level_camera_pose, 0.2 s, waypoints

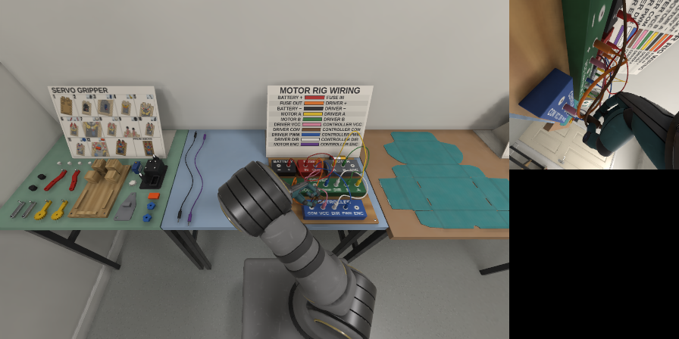R 212 596 333, 83 33 -45, 49 -5 87, 0, tips 15 32 90, 15 51 91, 5 38 52. Base. Head 0 52. Camera 700, 0 79 62, 100 0 0
R553649333583533455549495587000t500500500i500500500m500500500 B500500500 E500500

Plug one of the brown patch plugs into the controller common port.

R552654334585529455548495588000t501508496i501493497 B499500500
